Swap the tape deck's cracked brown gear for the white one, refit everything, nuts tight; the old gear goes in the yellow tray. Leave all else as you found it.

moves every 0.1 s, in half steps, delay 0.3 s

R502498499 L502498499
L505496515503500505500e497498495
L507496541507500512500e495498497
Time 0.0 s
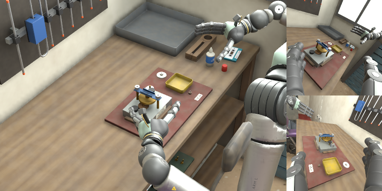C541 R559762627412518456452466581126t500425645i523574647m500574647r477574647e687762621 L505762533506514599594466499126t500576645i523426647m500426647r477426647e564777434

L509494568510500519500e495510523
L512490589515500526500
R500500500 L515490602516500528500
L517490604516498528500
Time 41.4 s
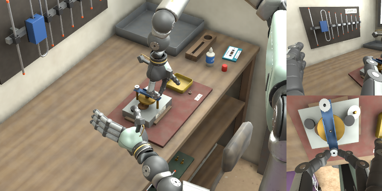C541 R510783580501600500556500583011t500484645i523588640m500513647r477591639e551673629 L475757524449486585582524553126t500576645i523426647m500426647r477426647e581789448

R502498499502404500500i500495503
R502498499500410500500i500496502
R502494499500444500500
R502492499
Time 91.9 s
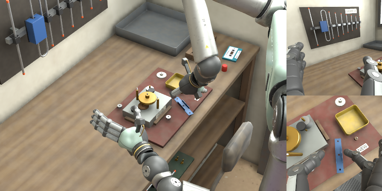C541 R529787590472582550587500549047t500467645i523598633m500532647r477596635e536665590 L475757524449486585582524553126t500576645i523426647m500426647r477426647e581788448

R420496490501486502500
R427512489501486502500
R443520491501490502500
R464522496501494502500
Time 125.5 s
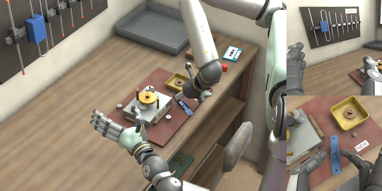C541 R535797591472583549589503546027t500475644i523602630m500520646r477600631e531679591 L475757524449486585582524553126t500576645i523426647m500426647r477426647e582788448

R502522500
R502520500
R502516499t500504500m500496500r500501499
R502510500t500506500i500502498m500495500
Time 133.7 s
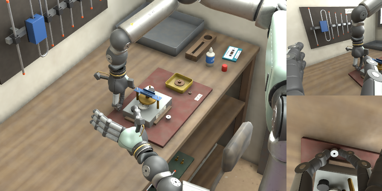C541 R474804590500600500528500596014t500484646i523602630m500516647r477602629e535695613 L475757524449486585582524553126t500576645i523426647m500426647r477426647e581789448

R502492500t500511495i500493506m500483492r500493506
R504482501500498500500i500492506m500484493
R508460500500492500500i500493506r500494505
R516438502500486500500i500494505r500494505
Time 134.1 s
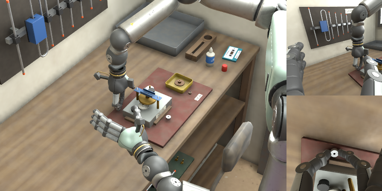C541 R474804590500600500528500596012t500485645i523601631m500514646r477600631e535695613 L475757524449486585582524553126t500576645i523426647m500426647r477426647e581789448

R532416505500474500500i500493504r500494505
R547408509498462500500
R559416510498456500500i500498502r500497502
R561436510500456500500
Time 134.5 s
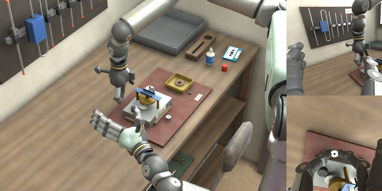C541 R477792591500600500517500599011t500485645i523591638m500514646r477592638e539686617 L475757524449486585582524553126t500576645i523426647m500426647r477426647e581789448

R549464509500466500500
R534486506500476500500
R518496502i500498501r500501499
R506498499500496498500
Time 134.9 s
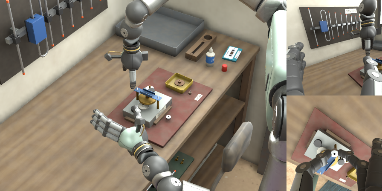C541 R487778593499600499488500599011t500485645i523587641m500514646r477587641e547676625 L475757524449486585582524553126t500576645i523426647m500426647r477426647e581789448

hold
Ri500497502
hold
R502504500501500502500
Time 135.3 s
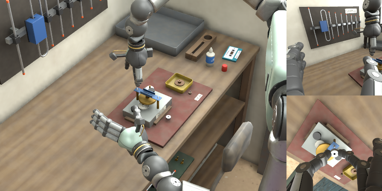C541 R490777593500600499480501598011t500485645i523587641m500514646r477585643e550674627 L475757524449487585582524553126t500576645i523426647m500426647r477426647e581789448

R502508499503500503500
R502512499i500501499
R502514499
R502514500
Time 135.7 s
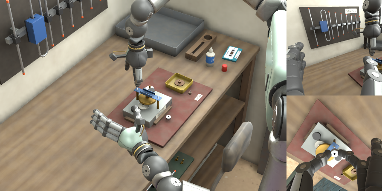C541 R491778593499600501480499598011t500485645i523584643m500514646r477584643e550674627 L475757524449486585582524553126t500576645i523426647m500426647r477426647e581789448

R502514500i500498501
R500512500
R500510498500506500500
R502506499500536500500
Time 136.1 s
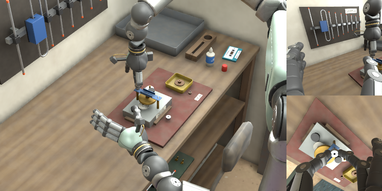C541 R491782593499600501480499598011t500485645i523585642m500514646r477584643e549676627 L475757524449487585582524553126t500576645i523426647m500426647r477426647e581789448

R502500500500570500500
R500498500500592500500
R500500498500604500500
R500498498500612500500e495520503
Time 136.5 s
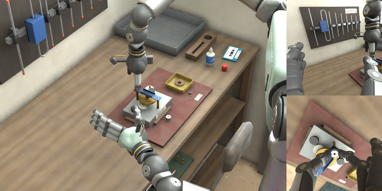C541 R491783593499600501508499600011t500485645i523583643m500514646r477584643e548679628 L475757524449486585582524553126t500576645i523426647m500426647r477426647e581789448

R502498500500616500500
R500498500500614500500
R500498500500606500500
R502498500500566502500
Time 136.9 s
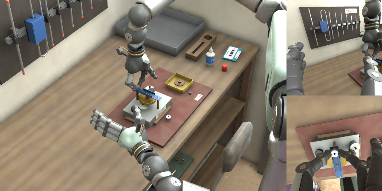C541 R490783593500600502571499571011t500485645i523583643m500514646r477584643e548682629 L475757524449487585582524553126t500576645i523426647m500426647r477426647e581789448

R502498499500524502500
R500498498500504500500
hold
hold
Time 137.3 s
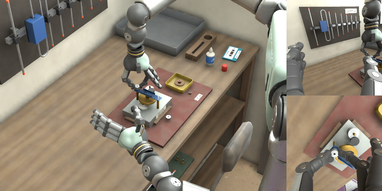C541 R490783593501600501599499517011t500485645i523583643m500514646r477584643e548686630 L475757524449487585582524553126t500576645i523426647m500426647r477426647e581789448

Rt500507497i500499500m500488495r500504498
Rt500503499m500496499r500501499
Rt500499500i500501500m500501500r500499500
Ri500501500r500499501
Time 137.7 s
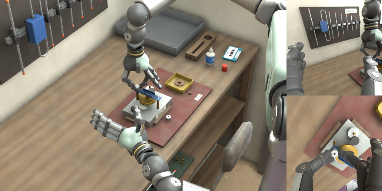C541 R490783593501600501599499516011t500485645i523583643m500514646r477584643e548687630 L475757524449486585582524553126t500576645i523426647m500426647r477426647e581789448

Rt500499500r500497502
Rt500499500m500500499
Rt500496500i500503498m500502500r500503498
Rt500496500m500503500
hold
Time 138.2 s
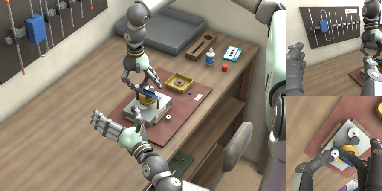C541 R490783593501600501599499516015t500484645i523583643m500517647r477584643e548686630 L475757524449486585582524553126t500576645i523426647m500426647r477426647e581789448

Ri500506496m500501500r500507496
R504498501t500501500i500517487m500499500r500517487
R504492501500500502500i500516488m500497499r500515488
R504484501498494501500t500505498i500509494m500492497r500508494
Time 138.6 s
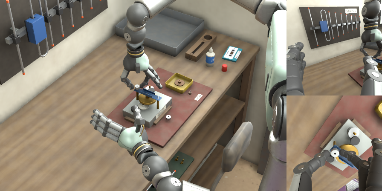C541 R490783593501600501599499516021t500481645i523586642m500519646r477586642e548687630 L475757524449486585582524553126t500576645i523426647m500426647r477426647e581789448

R504486499498456501500t500502500i500505496m500498500r500505496e504482499
R504494499500416502500t500502500i500501499m500499500r500502498
R502498499500398500500t500505498i500499501m500494498r500499501
R502498500500396500500t500500501i500502498m500500501r500501499
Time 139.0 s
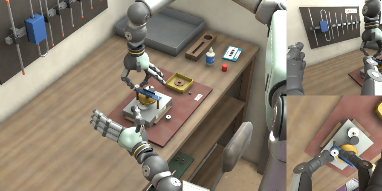C541 R491782593500600500598500522015t500483644i523601630m500515645r477601631e549685631 L475757524449486585582524553126t500576645i523426647m500426647r477426647e581789448

R502498500502396500500t500503499i500502498m500496499r500501499
R502496499502394500500t500498501m500504502r500503497e497476487
R502496499500396500500t500498501i500503497m500502501
R502498499500394500500
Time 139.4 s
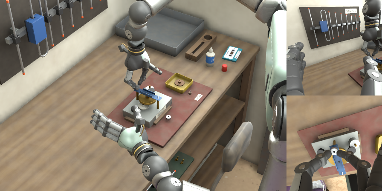C541 R491781593500600500555500583010t500485644i523600631m500513645r477600631e549681630 L475757524449486585582524553126t500576645i523426647m500426647r477426647e581789448

R502498500500394500500r500504497
R502498500500402502500t500501500i500503497m500499500r500503497e499476485
R502504499500440502500t500505500m500496500r500502498
R502508499500486500500
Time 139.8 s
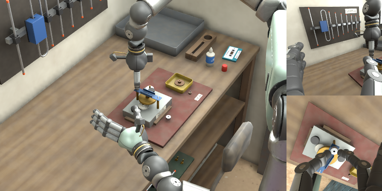C541 R491781593500600500479500598014t500483645i523600632m500515646r477600632e549676627 L475757524449486585582524553126t500576645i523426647m500426647r477426647e582788448

R502506499500548500500t500502500m500501500
R502504500500596500500t500503498i500502498m500493497r500499501
R502504500500618500500t500504498i500500499m500491497r500495504
R502502500498622500500i500499500m500490497r500494505
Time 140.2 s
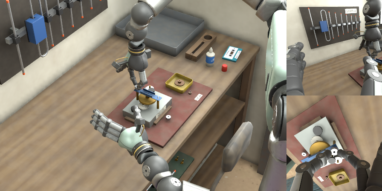C541 R491782593500600500447500585011t500485645i523599632m500514647r477602629e549674626 L475757524449486585582524553126t500576645i523426647m500426647r477426647e581789448

R502502500498622500500r500494505
R502502500500622498500i500501499m500492497r500495504
R502502500500622498500t500505498r500496503e495522503
R502502500500620500500i500503498r500497502
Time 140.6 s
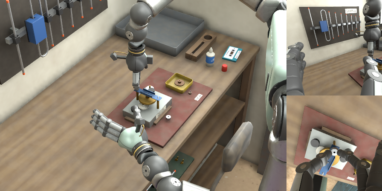C541 R491782593500600500533501594010t500486645i523596635m500513646r477598633e549681630 L475757524449486585582524553126t500576645i523426647m500426647r477426647e581789448

R502502500500622500500
R502502500500622500500e496512499
R502502500498622500500e497504497
R502502500498622500500e499500498
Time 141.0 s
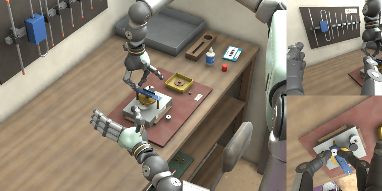C541 R491782593500600500594500534010t500486644i523594636m500513646r477593636e549685631 L475757524449486585582524553126t500576645i523426647m500426647r477426647e581788448

R502502500500622500500e497504497
R502500500500622500500e497504497
R504502501498622500500e499498498
R504502501498622500500
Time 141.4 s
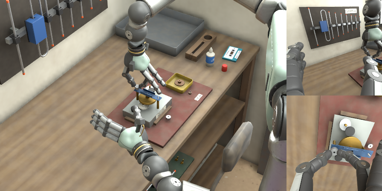C541 R491782593500600500590500457010t500486644i523596635m500513646r477593637e549685631 L475757524449486585582524553126t500576645i523426647m500426647r477426647e581789448

R502502500500622498500e497502497
R502502500500622498500
R502500499500622500500e499498498
R504502501498620500500e499500498
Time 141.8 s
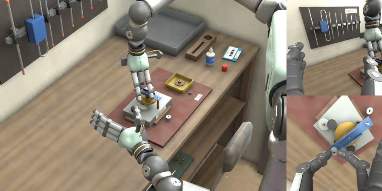C541 R491782593499600500523500403009t500486644i523596635m500513646r477593637e549685632 L475757524449486585582524553126t500576645i523426647m500426647r477426647e581789448

R504502501498622500500e497504497
R504502501498622500500e497504497
R502502500500622500500
R502502499500622500500e497504497
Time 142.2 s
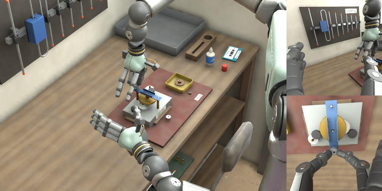C541 R491782593500600500438500422009t500486644i523596635m500512645r477593637e549685631 L475757524449486585582524553126t500576645i523426647m500426647r477426647e581789448

R502502500498620500500e499498498
R502500500498612500500t500503499m500495499r500499500
R504496501500572500500t500501500m500499500r500499500
R502492500500520500500t500499500m500501500r500501500
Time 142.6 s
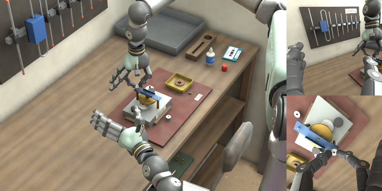C541 R491782593500600500400500500008t500486644i523596635m500512645r477593637e549685631 L475757524449486585582524553126t500576645i523426647m500426647r477426647e581788448

R502494499500456500500r500501500
R502496499500406500500e498480491
R502496499502386500500t500498501i500503498m500502501r500504497
R502496499502380500500t500498501i500504496m500502501r500507494
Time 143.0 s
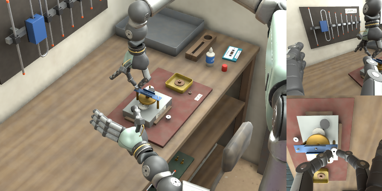C541 R491781593500600500413500549007t500487644i523596635m500512645r477593637e549686632 L475757524449487585582524553126t500576645i523426647m500426647r477426647e581788448

R502498499500380500500i500505496m500502501r500508494
R502500500500380500500t500498500i500504496e497476487
R502500500500382500500r500504497
R502498499502382500500m500501500
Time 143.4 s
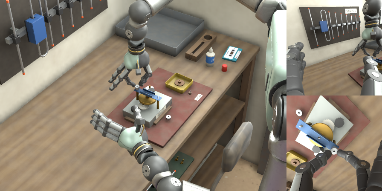C541 R491781593500600500404500474011t500485645i523598633m500514646r477596635e549682630 L475757524449486585582524553126t500576645i523426647m500426647r477426647e582788448

R502498499501380502500i500501499e498474483
R502498500500382500500i500501499
R502498500500384500500
R502498499500388500500e498490491
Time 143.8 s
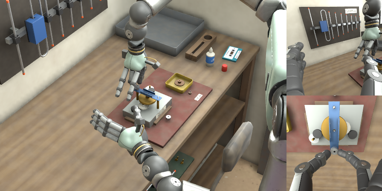C541 R491781593500600500461500408014t500483645i523601630m500515646r477602629e549677628 L475757524449486585582524553126t500576645i523426647m500426647r477426647e582788448

R502498499500386500500
R500498500500386502500r500501499e498504500
R502498500501386502500
R504500501502388500500e496506499
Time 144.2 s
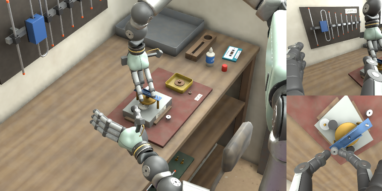C541 R491781593500600500546500411015t500483645i523602629m500515646r477602630e549673625 L475757524449486585582524553126t500576645i523426647m500426647r477426647e581789448

R502498499500422500500
R502498499500466500500
hold
hold
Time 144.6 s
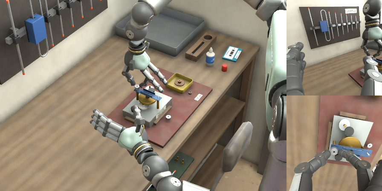C541 R491781593500600500597500476015t500483645i523602629m500515646r477601630e549672625 L475757524449486585582524553126t500576645i523426647m500426647r477426647e581788448

R502500500500454500500e497502497
R502500500500406500500e497502497
R500498498500390500500e498506500
R500498498500386500500
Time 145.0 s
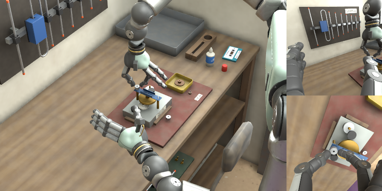C541 R491781593500600500600500496015t500483645i523602629m500515646r477601630e549672625 L475757524449486585582524553126t500576645i523426647m500426647r477426647e582788448

R502498500501386502500e498504500
R502496499501386502500
R504500499500388500500e498506501
R502498499500386500500
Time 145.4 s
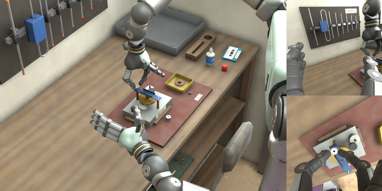C541 R491781593500600500570500571015t500483645i523602629m500515646r477601630e549672625 L475757524449486585582524553126t500576645i523426647m500426647r477426647e581789448

R502500500500384500500
R502498500502384500500
R502498500500414500500
R502496499500460500500
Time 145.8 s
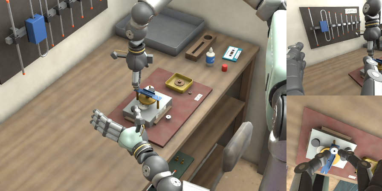C541 R491781593500600500503500600015t500483645i523602629m500515646r477601630e549672625 L475757524449487585582524553126t500576645i523426647m500426647r477426647e582788448

R502498500
hold
hold
R500502498t500503500m500497500
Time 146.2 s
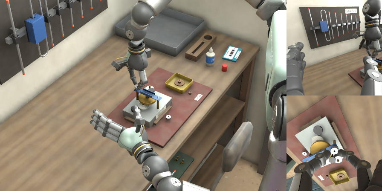C541 R491781593500600500445500584015t500483645i523602629m500515646r477601630e549668622 L475757524449486585582524553126t500576645i523426647m500426647r477426647e582788448

R500508500t500504500m500496500e495516505
R500508500500530500500t500504500m500496500e496534518
R500504500500576500500t500499500m500500501e499552531
R502502500500606500500t500504498i500499502m500493497r500500499
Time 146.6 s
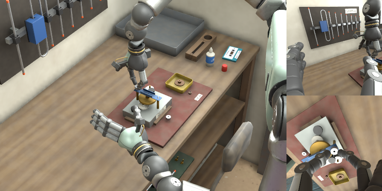C541 R491781593500600500445500584013t500484645i523602629m500514646r477601630e548668622 L475757524449486585582524553126t500576645i523426647m500426647r477426647e582788448

R502502500498616500500t500505498i500497503m500492497r500498501
R502500499500618500500t500506498i500496504m500491496r500498502
R502500499500618500500i500494505m500492497r500499501
R502500499500616500500i500494504e497518503
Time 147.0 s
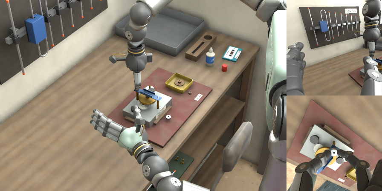C541 R490782593500600500500500600011t500485645i523602629m500513646r477600632e548677627 L475757524449487585582524553126t500576645i523426647m500426647r477426647e582788448

R502500499500618500500i500496503
R502500499500616500500i500496503r500499500
R500502498498618500500e497520503
R500500498498618500500e497502497
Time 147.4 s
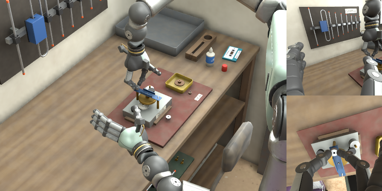C541 R491782593500600500583500555009t500486644i523595635m500513646r477598634e549683630 L475757524449486585582524553126t500576645i523426647m500426647r477426647e581789448

R500500498500618500500m500491497r500496503
R500502498500616500500e497506497
R500502498498618500500t500503499e497498495
R500500498500618500500e497496495
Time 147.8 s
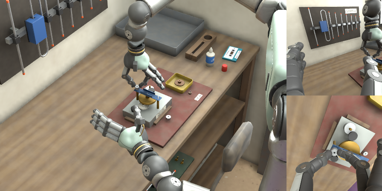C541 R491782594500600500598500481009t500486644i523593637m500513646r477596634e549684631 L475757524449486585582524553126t500576645i523426647m500426647r477426647e581788448

R500502498500616500500e497504497
R500502500500616500500e497504497
R500500500498618500500e498506500
R500502500498618500500e499498498
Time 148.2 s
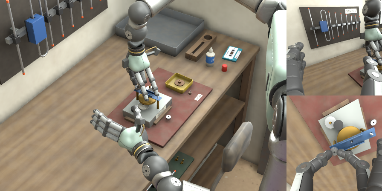C541 R491782593500600500549500413009t500487644i523593637m500513646r477592637e549684631 L475757524449486585582524553126t500576645i523426647m500426647r477426647e581788448

R502502500500618500500
R502502500500616500500e498508500
R501504502500616500500e499500498
R504504501500616500500t500505498i500498501m500493497r500499501
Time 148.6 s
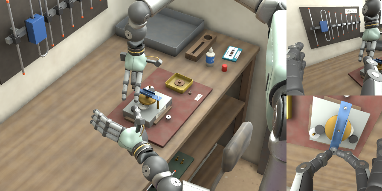C541 R490782593500600500454500411006t500487644i523593637m500510645r477592638e549685631 L475757524449486585582524553126t500576645i523426647m500426647r477426647e581788448

R504504501498618500500t500506498i500497502m500492497r500497501e497502497
R504504501498616500500t500506498i500496502m500491497r500497502
R504504499500614500500t500506498i500495503m500490496e496512499
R504500499498586500500t500504499i500498501m500492497r500501500
